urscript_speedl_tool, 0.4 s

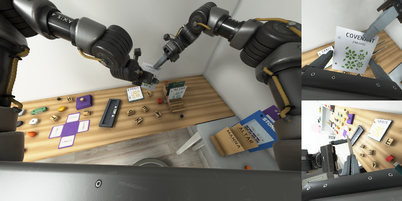R 29 309 453, -73 60 -33, 31 72 62, 2. L -20 353 412, 31 72 62, 89 0 -45, 110. Base. Camera 1401, 0 80 60, 100 0 0

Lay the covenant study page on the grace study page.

speedl(in_tool([0.000, 0.000, 0.000, 0.00, 0.00, 0.00]), a=5) # right
rq_move(255) # right
speedl(in_tool([0.000, 0.000, 0.001, 0.00, 0.00, 0.00]), a=5) # left
rq_move(19) # left
set_base([0.000, 0.000, 0.000])
